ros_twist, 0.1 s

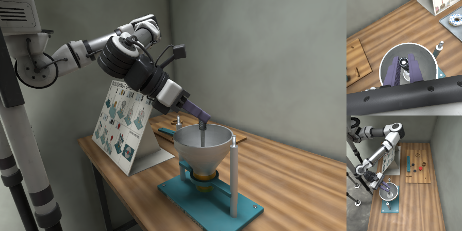R 395 -476 238, 59 -47 -65, -62 -79 1, 17. Base. Camera -11 -739 399, 72 62 -31, 63 -77 -8

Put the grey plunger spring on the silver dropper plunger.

twist: {linear: {x: 0.005, y: -0.003, z: -0.116}, angular: {x: 0.00, y: 0.00, z: 0.00}}
gripper: {position: 0.000}
cmd_vel: {linear: {x: 0.000, y: 0.000}, angular: {z: 0.00}}
